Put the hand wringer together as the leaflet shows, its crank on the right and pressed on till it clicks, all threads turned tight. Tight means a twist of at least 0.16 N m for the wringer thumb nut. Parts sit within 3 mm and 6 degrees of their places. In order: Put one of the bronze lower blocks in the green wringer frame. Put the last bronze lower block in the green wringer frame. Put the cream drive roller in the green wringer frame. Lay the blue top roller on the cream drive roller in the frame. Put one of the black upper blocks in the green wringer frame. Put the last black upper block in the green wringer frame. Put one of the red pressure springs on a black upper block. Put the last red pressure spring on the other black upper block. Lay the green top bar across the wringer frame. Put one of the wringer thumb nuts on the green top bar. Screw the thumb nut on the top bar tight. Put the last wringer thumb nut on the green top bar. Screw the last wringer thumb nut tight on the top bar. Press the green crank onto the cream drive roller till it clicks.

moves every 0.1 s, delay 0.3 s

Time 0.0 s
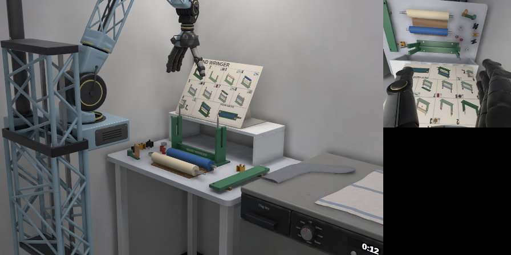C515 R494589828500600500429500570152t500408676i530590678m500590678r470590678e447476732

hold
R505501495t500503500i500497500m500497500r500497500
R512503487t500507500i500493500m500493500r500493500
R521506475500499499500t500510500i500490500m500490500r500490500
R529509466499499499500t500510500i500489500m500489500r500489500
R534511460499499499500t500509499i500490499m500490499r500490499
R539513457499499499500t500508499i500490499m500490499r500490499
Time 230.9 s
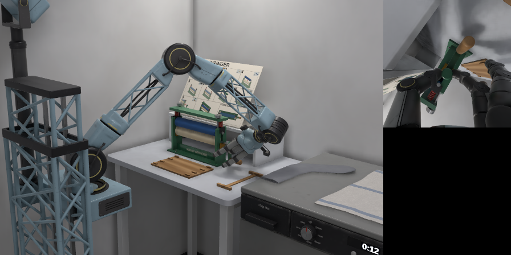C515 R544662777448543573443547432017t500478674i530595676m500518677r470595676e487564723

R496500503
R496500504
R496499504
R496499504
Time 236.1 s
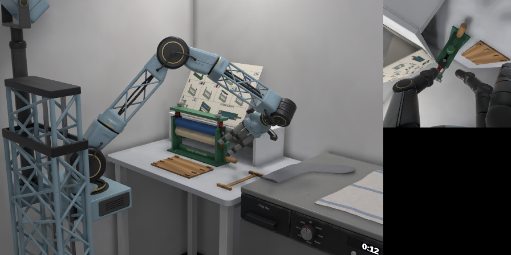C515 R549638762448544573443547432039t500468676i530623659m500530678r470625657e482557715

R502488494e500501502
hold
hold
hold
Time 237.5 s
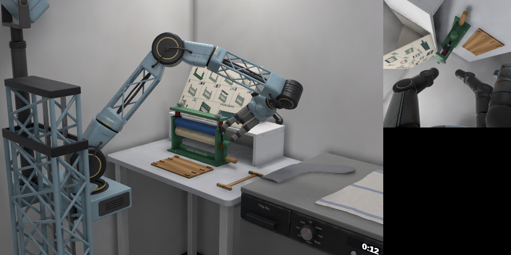C515 R551622753447543573444547432039t500468676i530623659m500530678r470625657e479555714

done
